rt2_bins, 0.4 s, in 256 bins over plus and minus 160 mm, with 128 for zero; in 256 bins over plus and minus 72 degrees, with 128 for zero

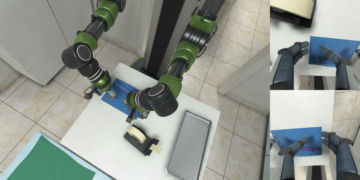R 587 59 62, -3 1 -100, 15 -99 -1, 33, tips 0 -26 146, 12 25 146, -12 25 147. L 562 213 61, -2 -2 -100, 16 -99 1, 33, tips 0 26 146, 12 -25 147, -12 -25 147. Base. Camera 749 303 669, -39 -23 -89, -61 79 7

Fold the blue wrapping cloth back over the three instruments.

0 134 128 127 128 127 128 188 128 128 128 128 128 128 128 128 128 134 130 128 128 127 128 188 128 128 128 128 128 128 128 128 128 128 128 128
